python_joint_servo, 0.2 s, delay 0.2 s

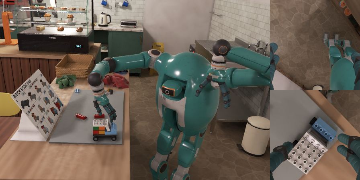R joints 89 41 -65 66 98 -105 -48, 513 -150 139, -28 4 -96, -4 100 5, 81, tips 0 -49 146, 12 48 147, -12 49 147. L joints 104 101 -58 124 -54 107 -36, 286 320 340, 0 0 -100, 0 -100 0, 126, tips 0 75 145, 12 -74 147, -12 -74 147. Torso joints 481. Base. Camera 1292 769 807, -68 -62 -39, -69 72 5
right.servo_j([1.548, 0.715, -1.126, 1.144, 1.719, -1.828, -0.841])
right.gripper.move(0.081)
right.move_thumb(0.000, -0.049, 0.146)
right.move_index(0.012, 0.048, 0.147)
right.move_middle(-0.012, 0.049, 0.147)
left.servo_j([1.823, 1.768, -1.016, 2.159, -0.948, 1.866, -0.634])
left.gripper.move(0.126)
left.move_thumb(0.000, 0.075, 0.145)
left.move_index(0.012, -0.074, 0.147)
left.move_middle(-0.012, -0.074, 0.147)
torso.move(0.481)
base.move(0.000, 0.000, 0.000)

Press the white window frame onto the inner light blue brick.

right.servo_j([1.485, 0.781, -1.089, 1.129, 1.841, -1.740, -0.391])
right.gripper.move(0.080)
left.servo_j([1.820, 1.768, -1.019, 2.158, -0.950, 1.865, -0.636])
